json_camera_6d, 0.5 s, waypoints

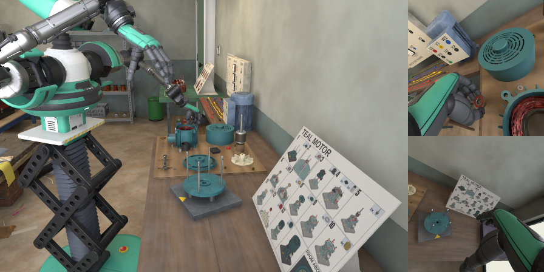R -146 -157 745, 0 94 35, 97 9 -22, 96, tips 15 -12 123, 21 106 124, 4 106 125, -13 107 122, -28 104 102. L -57 -53 1486, -1 94 34, -85 17 -50, 24, tips 15 -27 124, 22 -67 126, 4 -64 125, -12 -60 122, -28 -62 109. Base. Camera 539, 0 -94 -35
{"right": {"position": [-0.146, -0.157, 0.745], "rotation": [0.239, -0.339, 0.910, 0.971, 0.088, -0.222], "gripper": 0.096, "thumb": [0.015, -0.012, 0.123], "index": [0.021, 0.106, 0.124], "middle": [0.004, 0.106, 0.125], "ring": [-0.013, 0.107, 0.122], "little": [-0.028, 0.104, 0.102]}, "left": {"position": [-0.057, -0.053, 1.486], "rotation": [0.524, 0.291, -0.800, -0.852, 0.173, -0.495], "gripper": 0.024, "thumb": [0.015, -0.027, 0.124], "index": [0.022, -0.067, 0.126], "middle": [0.004, -0.064, 0.125], "ring": [-0.012, -0.060, 0.122], "little": [-0.028, -0.062, 0.109]}, "base": [0.000, 0.000, 0.000]}

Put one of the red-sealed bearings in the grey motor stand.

{"right": {"position": [-0.147, -0.158, 0.744], "rotation": [0.239, -0.339, 0.910, 0.971, 0.087, -0.222], "gripper": 0.096, "thumb": [0.015, -0.012, 0.123], "index": [0.021, 0.106, 0.124], "middle": [0.004, 0.106, 0.125], "ring": [-0.013, 0.107, 0.122], "little": [-0.028, 0.104, 0.102]}, "left": {"position": [-0.055, -0.126, 1.459], "rotation": [0.524, 0.290, -0.800, -0.851, 0.174, -0.495], "gripper": 0.009, "thumb": [0.018, -0.046, 0.119], "index": [0.020, -0.053, 0.122], "middle": [0.004, -0.059, 0.123], "ring": [-0.012, -0.060, 0.122], "little": [-0.028, -0.062, 0.109]}, "base": [0.000, 0.000, 0.000]}
